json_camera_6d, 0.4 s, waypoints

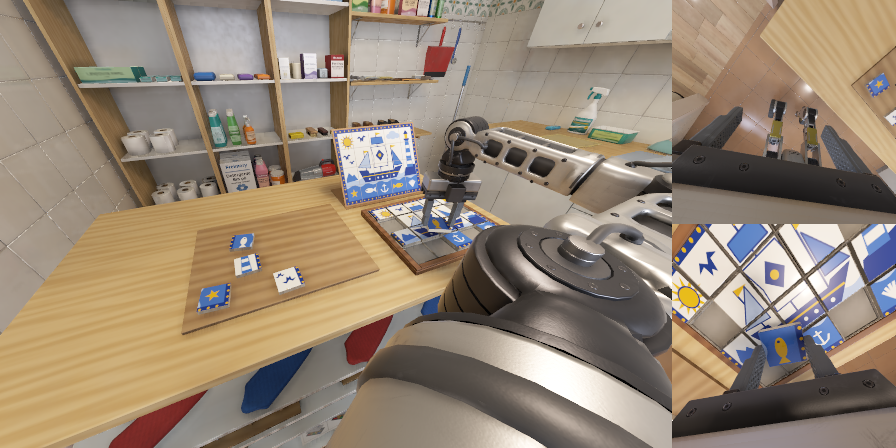R 259 -9 567, 0 81 58, 100 4 -5, 54. L -354 113 90, 0 81 58, 62 -46 64, 110. Base. Head -52 36. Camera 390, 0 -81 -58
{"right": {"position": [0.259, -0.009, 0.567], "rotation": [0.060, -0.580, 0.813, 0.998, 0.037, -0.047], "gripper": 0.054}, "left": {"position": [-0.354, 0.113, 0.090], "rotation": [-0.786, -0.361, 0.503, 0.619, -0.457, 0.639], "gripper": 0.110}, "base": [0.000, 0.000, 0.000], "head": [-0.902, 0.621]}

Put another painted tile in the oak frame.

{"right": {"position": [0.339, -0.009, 0.567], "rotation": [0.717, -0.407, 0.566, 0.697, 0.415, -0.585], "gripper": 0.045}, "left": {"position": [-0.354, 0.113, 0.090], "rotation": [-0.785, -0.361, 0.503, 0.619, -0.457, 0.639], "gripper": 0.110}, "base": [0.000, 0.000, 0.000], "head": [-0.896, 0.622]}
